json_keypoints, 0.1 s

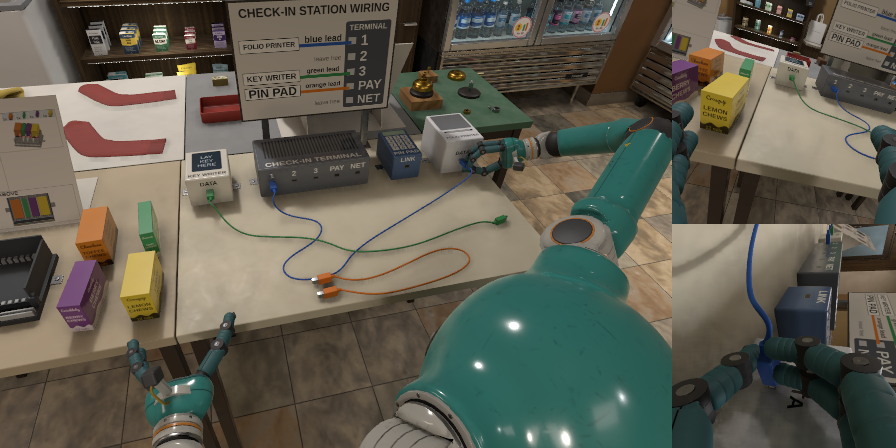R 476 -542 59, 68 67 -30, 20 22 95, 4, tips 0 -24 150, 12 -5 137, -12 -1 140. L 433 331 139, 87 -48 -11, -45 -87 21, 126, tips 0 75 145, 12 -74 147, -12 -74 147. Base. Camera 7 422 721, 53 -52 -67, -68 -73 3
{"right": {"points": [394.6, -622.2, 95.2, 473.8, -544.9, 47.5, 478.8, -539.5, 70.3], "thumb": [0.0, -24.3, 149.6], "index": [11.5, -5.1, 137.0], "middle": [-11.5, -1.3, 140.0]}, "left": {"points": [328.4, 388.7, 151.7, 399.7, 267.7, 154.0, 465.9, 394.3, 123.3], "thumb": [0.0, 75.1, 145.4], "index": [11.5, -74.1, 146.5], "middle": [-11.5, -74.1, 146.5]}, "base": [0.0, 0.0, 0.000]}

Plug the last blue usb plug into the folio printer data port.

{"right": {"points": [396.0, -624.1, 95.2, 476.3, -546.9, 49.4, 480.4, -542.5, 68.5], "thumb": [0.0, -6.2, 144.4], "index": [11.5, -6.1, 134.5], "middle": [-11.5, -3.8, 137.5]}, "left": {"points": [328.9, 388.3, 151.7, 400.2, 267.2, 153.8, 466.4, 393.8, 123.3]}, "base": [0.0, -0.1, 0.000]}
